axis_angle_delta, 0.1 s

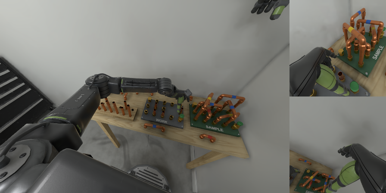R 552 -182 522, 0 0 -100, 100 -4 0, 96, tips 15 -12 123, 21 106 124, 4 106 125, -13 107 122, -28 104 102. L 511 -84 92, -13 -37 -92, -90 43 -5, 67, tips 15 9 124, 15 -103 124, 6 -43 75, -10 -40 66, -21 -39 59. Base. Camera 100 25 560, 64 22 -74, 32 -95 0

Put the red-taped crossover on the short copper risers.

right position: 0.0 0.0 0.0; rotation: -0.99 -0.12 -0.10 0.1
left position: -0.7 -0.9 3.5; rotation: -0.23 0.19 0.95 1.4; gripper: 4.5; thumb: 0.0 -1.5 0.1; index: 0.0 1.6 0.1; middle: 0.0 0.0 0.0; ring: 0.0 0.0 0.0; little: 0.0 0.0 0.0
base: 0.0 0.0 0.0
